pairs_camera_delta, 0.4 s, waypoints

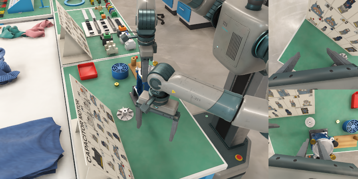R 44 -61 979, 0 75 66, -7 -66 75, 38. L 79 157 841, -1 75 66, -89 -30 33, 122. Base. Camera 1621, 0 -75 -66

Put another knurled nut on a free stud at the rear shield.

R: position x=-7 y=-21 z=-8 rotation rx=+0.1 ry=-1.1 rz=-1.0 | base forward=+0 left=+0 turn_left=+0.0
